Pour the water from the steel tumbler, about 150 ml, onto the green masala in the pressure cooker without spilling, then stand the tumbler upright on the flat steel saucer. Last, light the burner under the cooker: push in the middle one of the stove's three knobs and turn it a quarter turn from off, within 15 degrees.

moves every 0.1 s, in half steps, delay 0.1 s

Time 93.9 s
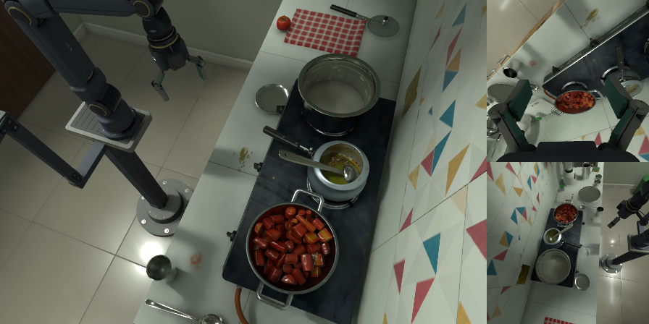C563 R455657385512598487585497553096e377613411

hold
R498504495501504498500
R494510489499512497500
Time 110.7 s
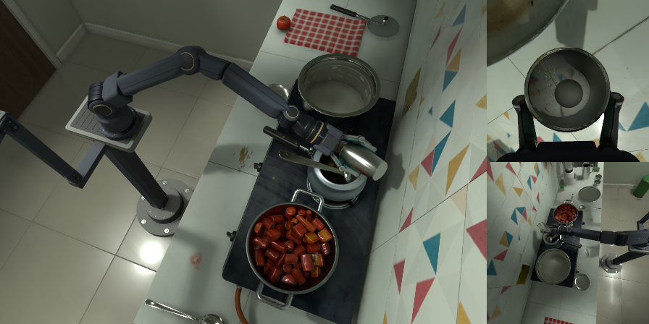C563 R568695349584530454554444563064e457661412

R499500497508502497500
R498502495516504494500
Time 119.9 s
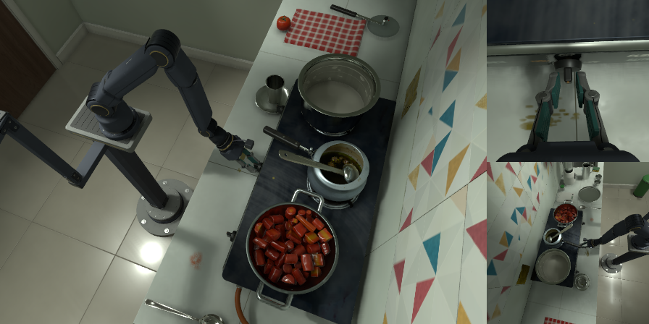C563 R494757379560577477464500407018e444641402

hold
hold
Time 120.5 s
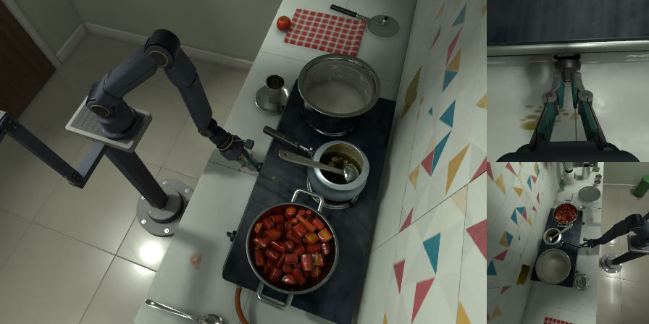C563 R494756379560577477464500407009e444641402

R510500498
R514500498
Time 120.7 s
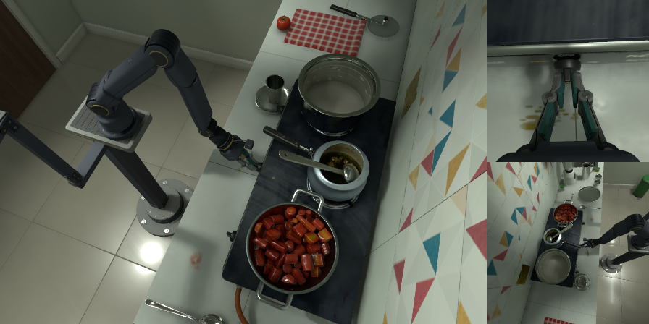C563 R495756379560577477464500407009e444641402

R515500496
R512502497496500500500
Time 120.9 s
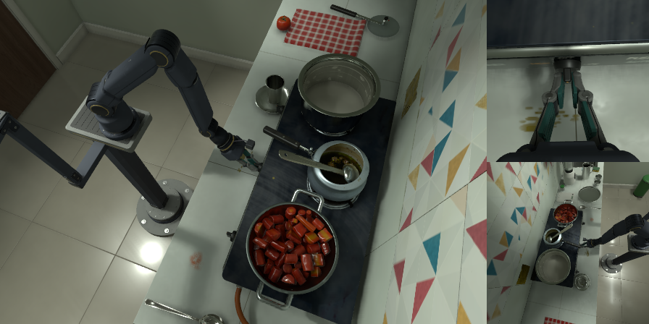C563 R495756379559577477464500407009e444641402

R512502497490500502500
R512502497482500505500
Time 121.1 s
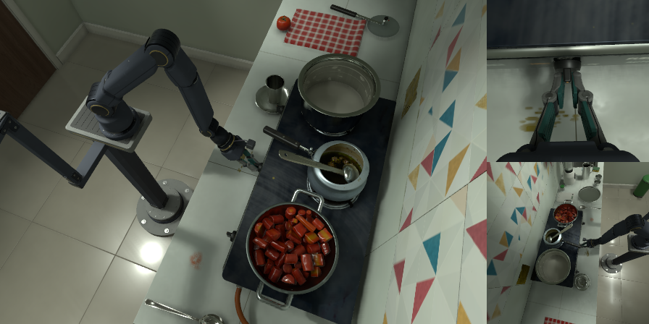C563 R495756379559577476464498407009e444641403

R513502495474498508500
R513502495469498510500
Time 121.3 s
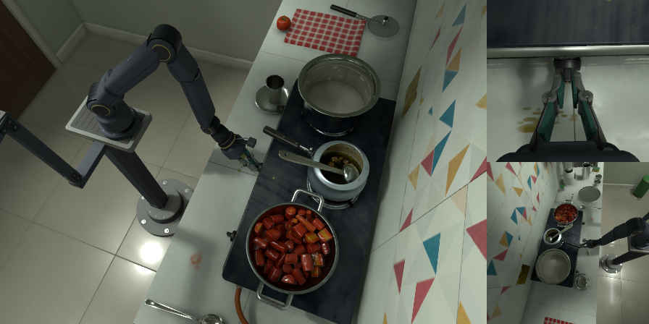C563 R495756379557577471463492407009e445641409

R511502494466498511500
R511502494466498511500
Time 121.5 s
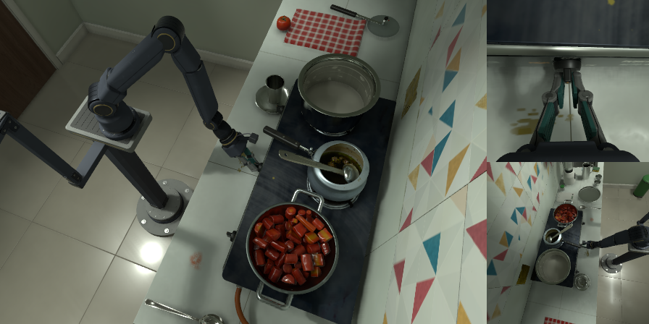C563 R495756379553576462464479409009e446644419

R511502494465498510500
R511502494464498512500
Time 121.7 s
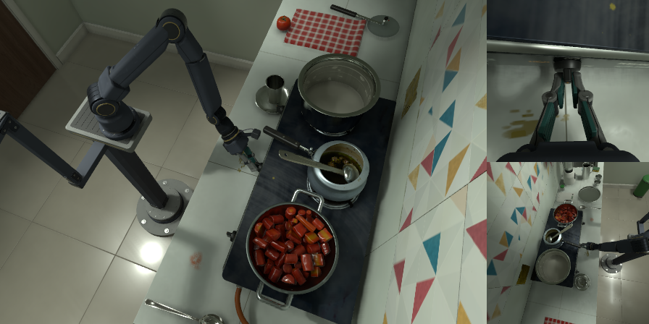C563 R495756379549573453466466412009e446648432

R511500494465498510500e488582604
R511500494470496508500e490570572
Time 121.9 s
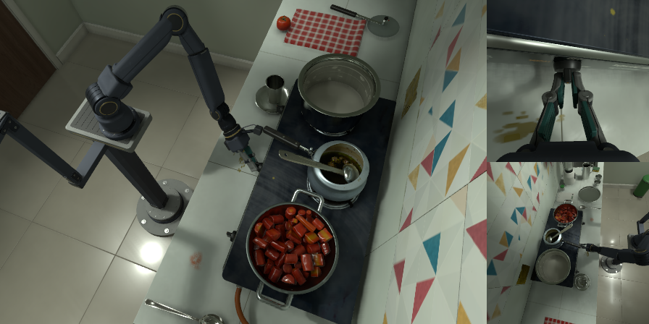C563 R495756379545569443468453418009e445657446

R513500495473496506500e498540530
R513500495475496506500e505518502
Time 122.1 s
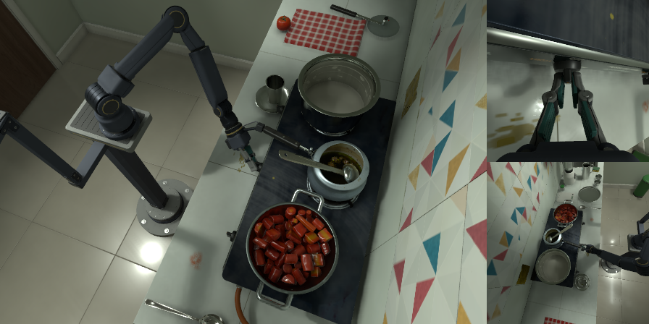C563 R495756379542564436470443424009e442665456

R513498495472496509500e513512490
R513498495466496511500e521508479
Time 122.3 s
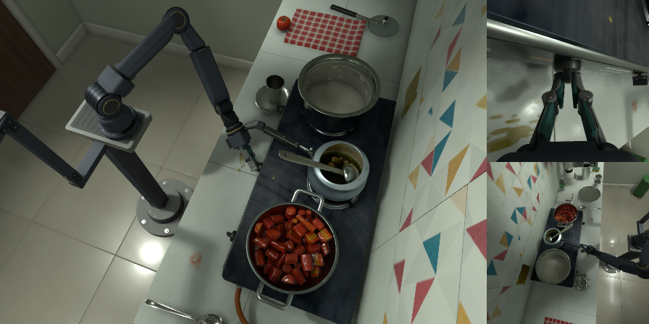C563 R495756379541559430472435429009e442667458

R511498494466498513500e524510471
R511498494466498513500e526514472
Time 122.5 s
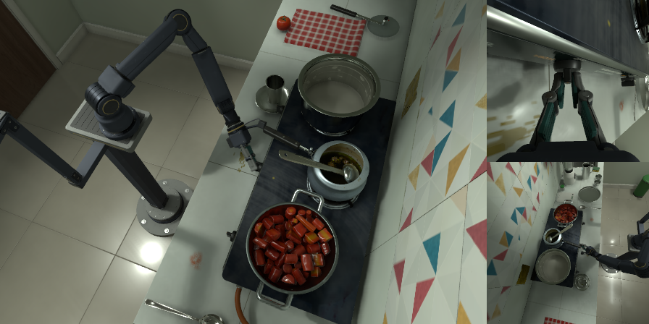C563 R495756379538551423476425438009e444667456

R511498494466498513500e526520472
R511498494466498513500e526526472
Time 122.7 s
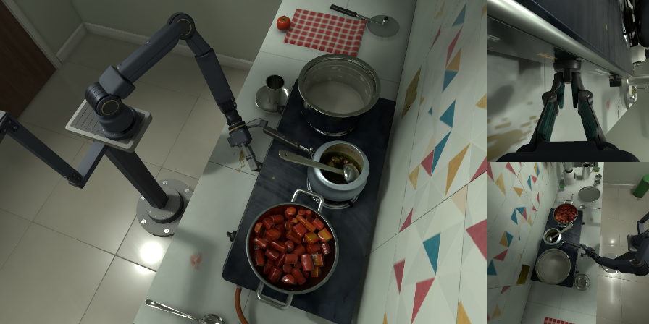C563 R495756379536543417480417448009e446669453

R511496494466498513500e523532478
R511496494467496514500e521536483
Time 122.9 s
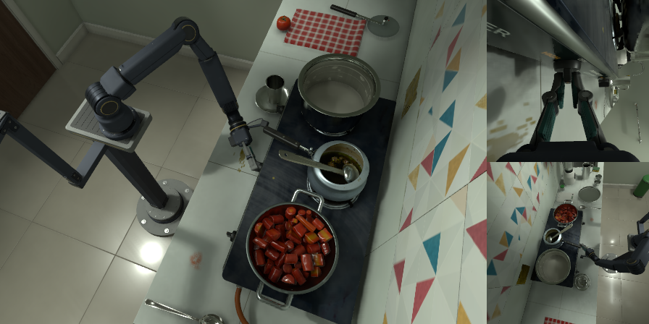C563 R495756379534533412484410460009e449672451

R511496494468496512500e514540493
R511496494471498511500e508546501
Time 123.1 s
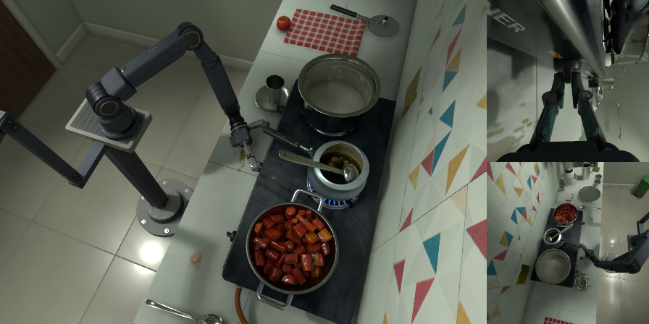C563 R495756379532524408489405472009e451675449

R511496494474498510500e505542504
R511496494476496509500e509534495
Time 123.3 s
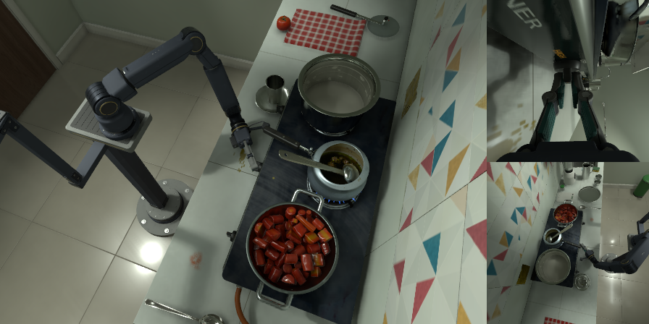C563 R495756379531515406493402482009e452680450

R511496494481496507500e510520487
R511496494489496504500e508512486
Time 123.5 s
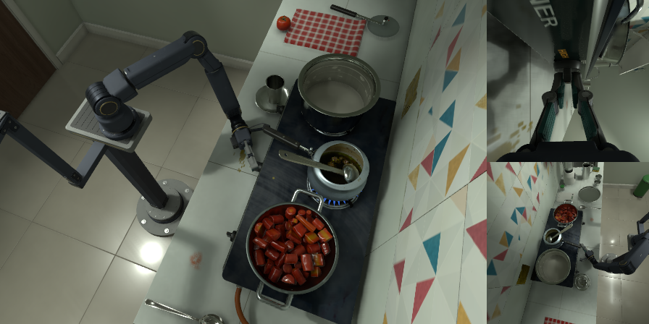C563 R495756379531507405497400491009e452684450

R511496494495496502500e506504492
hold
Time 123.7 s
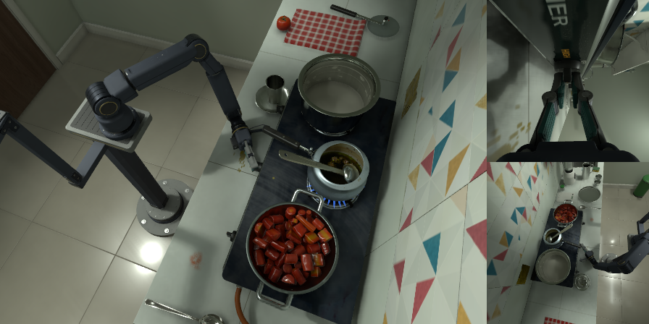C563 R495756379531504405498400496009e453685448

hold
R503496497
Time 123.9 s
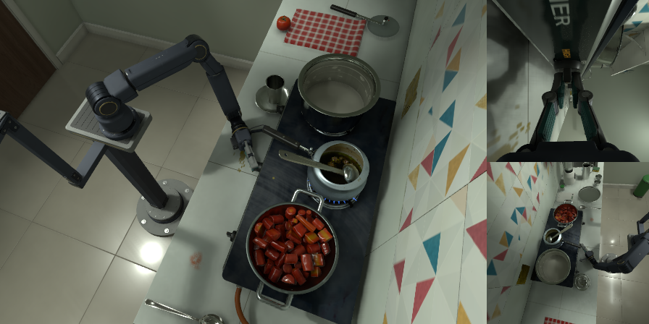C563 R495756379531503405499400496009e453686448

R498496499498496499518
R496496498498498499500
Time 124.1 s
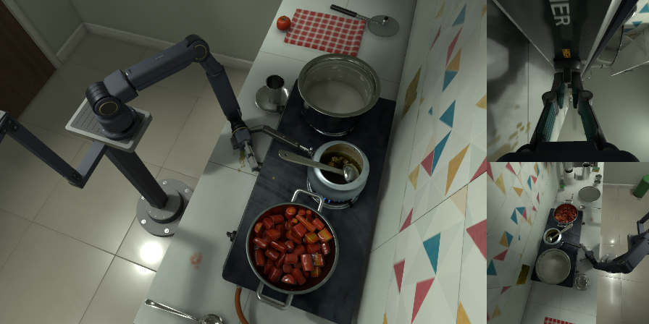C563 R495756379531503405499400496009e453685448

hold
R501496498
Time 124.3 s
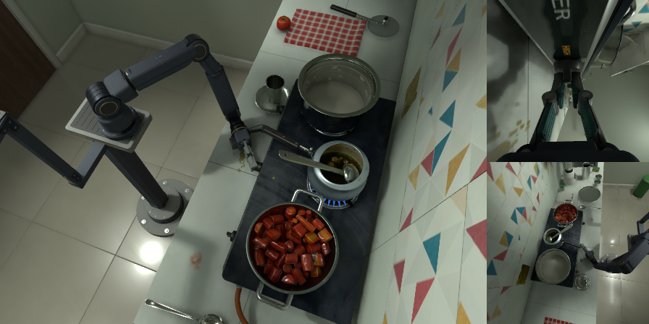C563 R494756379532503405499400497009e453685449

R501496498
hold
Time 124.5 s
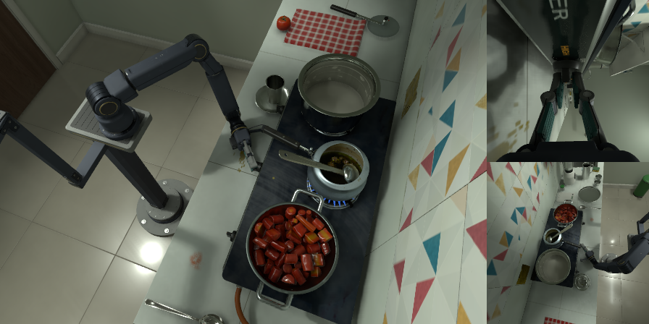C563 R495756379532503405499400497015e453685449

hold
hold
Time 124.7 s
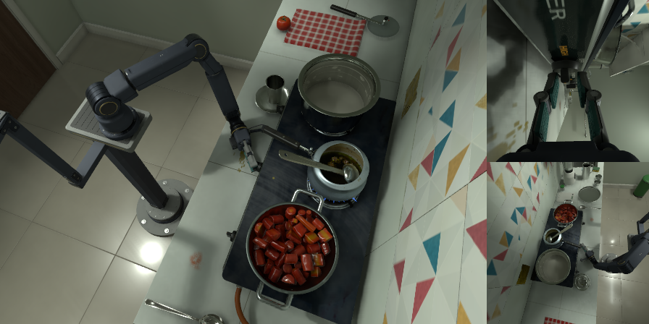C563 R495756379532503405499400497027e453685449

hold
R492500503
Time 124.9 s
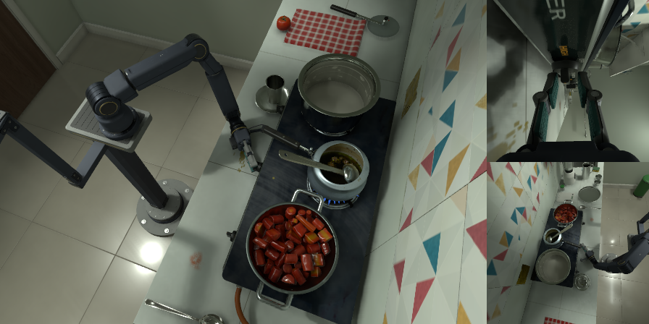C563 R495756379532502405499400497028e453685449

R481498507
R468490512508500497500e495466502
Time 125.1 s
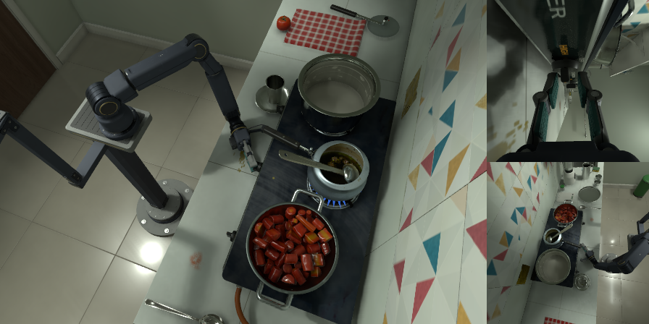C563 R494756379532502405499400497028e453685449

R462478516516500494500e493438490
R470466513522500490500e489418486
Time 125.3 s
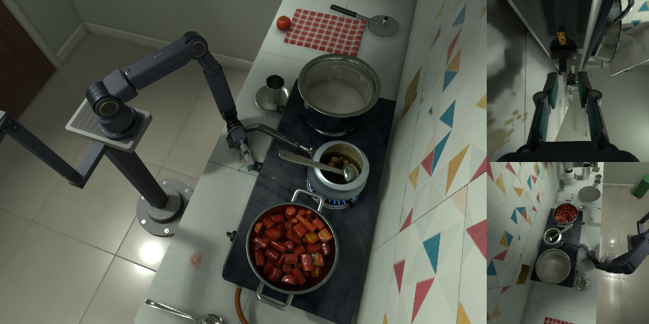C563 R490755380532504405498400495028e452682449

R483456508527500488540
R490454502529500489540
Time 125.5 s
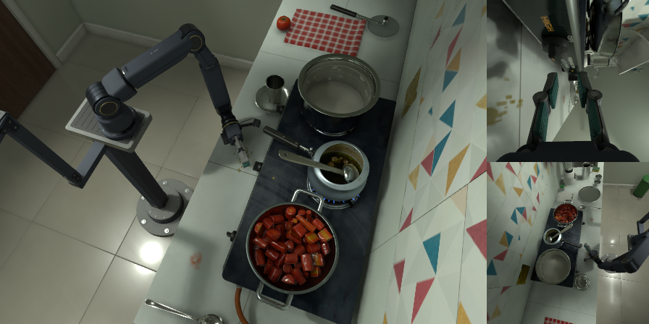C563 R487751382533511406495401486028e451673448

R493458501526502490540
R495470502519502491540
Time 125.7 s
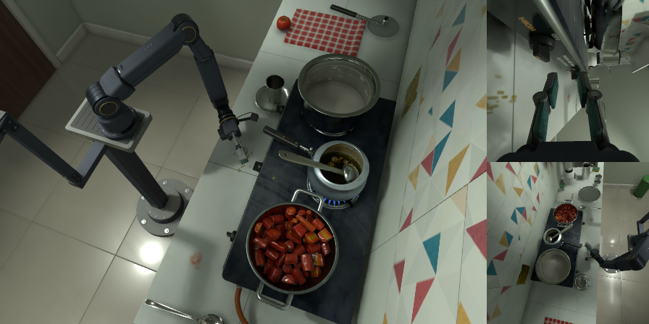C563 R486746382534520408491404475028e448663446

R497482501511500494540
R500490500505500498540
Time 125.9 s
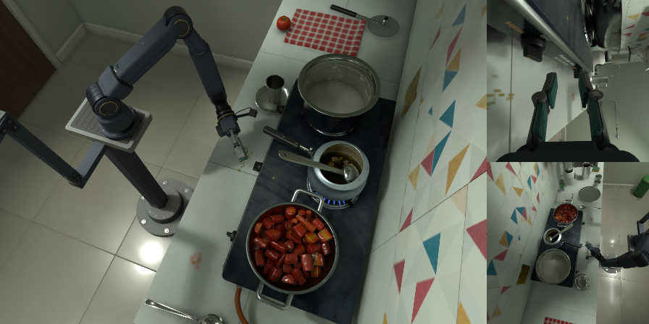C563 R485742382534527410487406467033e446656443

R500496500502502501540
R500500500500500500540
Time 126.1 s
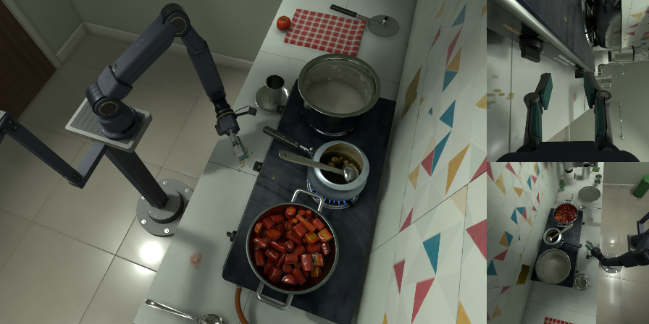C563 R485741382535529411487407465049e445654443

R502500501498500499538
R500500500
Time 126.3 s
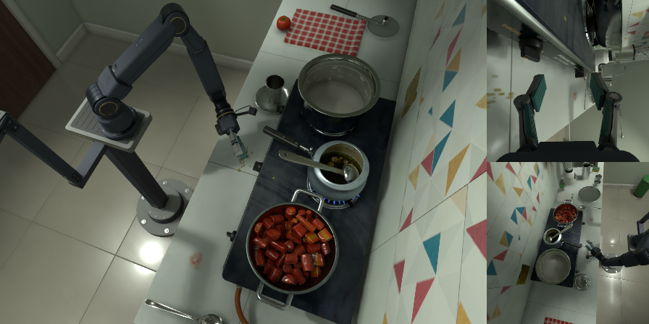C563 R485741382534529411487407465066e445653442

R500500500500500500500
hold
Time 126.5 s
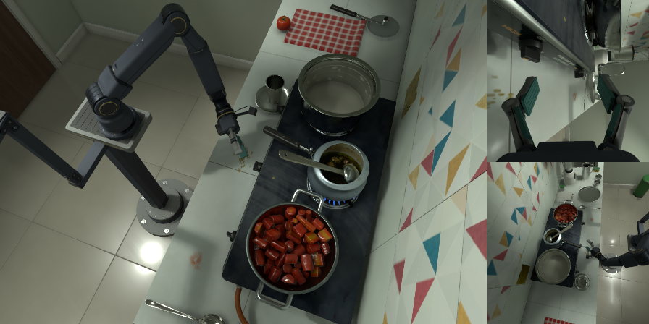C563 R485741382534528410486407465084e445654443

hold
hold
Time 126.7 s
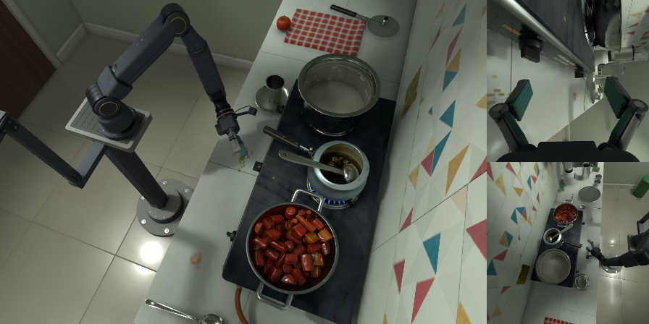C563 R485741382534529410486407465096e445654443

hold
hold
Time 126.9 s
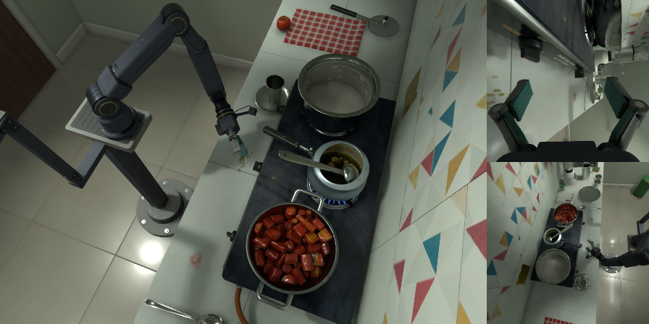C563 R485741382534529410486407465096e445654443

hold
hold
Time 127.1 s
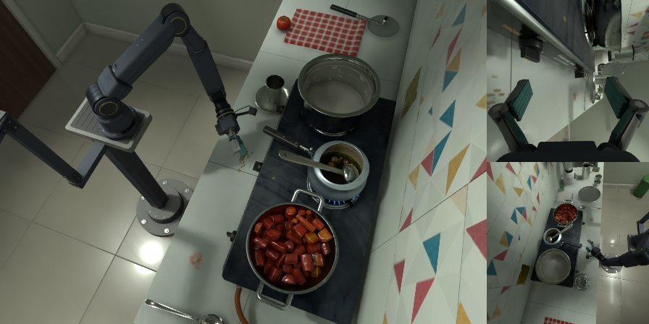C563 R485741382534529410486407465096e445654443

hold
hold
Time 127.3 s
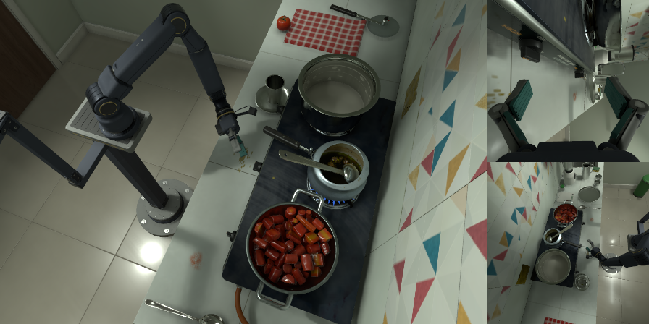C563 R485741382534529410486407465096e445654443

hold
hold
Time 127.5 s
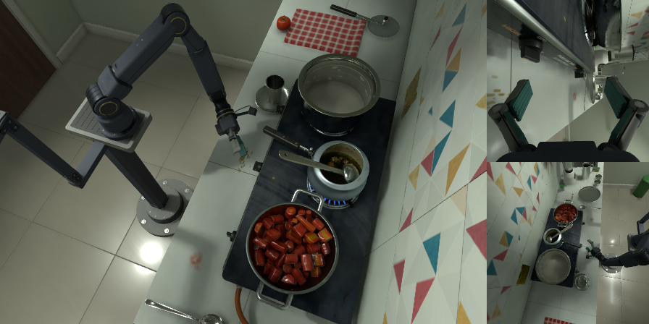C563 R485741382534529410486407465096e445654443

hold
hold
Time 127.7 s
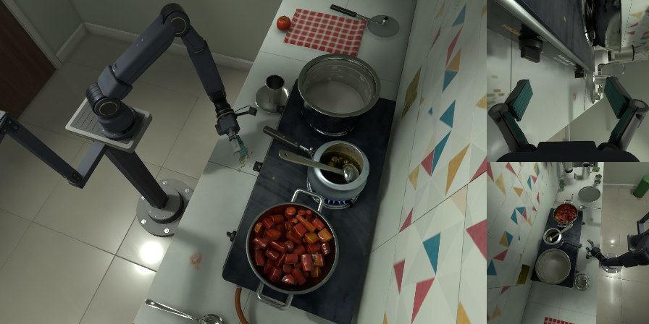C563 R485741382534529410486407465096e445654443

hold
hold
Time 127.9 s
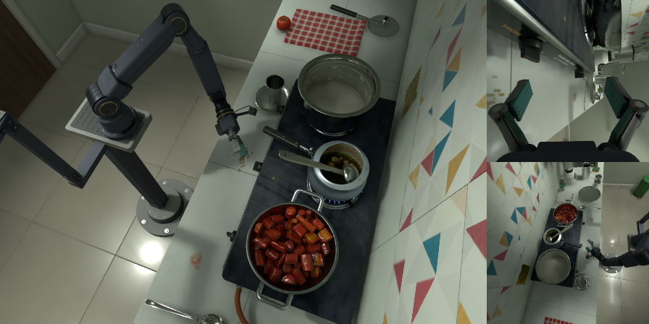C563 R485741382534529410486407465096e445654443

done
